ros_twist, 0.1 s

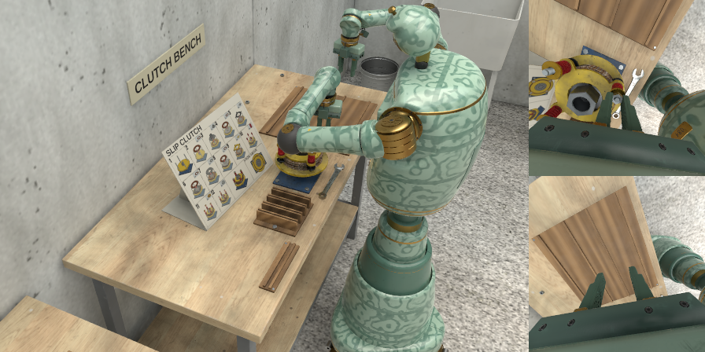R 369 -390 216, 0 0 -100, -98 20 0, 43. L 338 -40 162, 0 0 -100, -98 -18 0, 16. Base. Camera -143 1514 1273, 32 -71 -63, -91 -41 -1

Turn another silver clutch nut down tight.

right_twist: {linear: {x: 0.000, y: 0.000, z: 0.000}, angular: {x: 0.00, y: 0.00, z: 0.00}}
right_gripper: {position: 0.043}
left_twist: {linear: {x: 0.000, y: 0.000, z: 0.000}, angular: {x: -0.01, y: 0.03, z: -1.05}}
left_gripper: {position: 0.000}
cmd_vel: {linear: {x: 0.000, y: 0.000}, angular: {z: 0.00}}
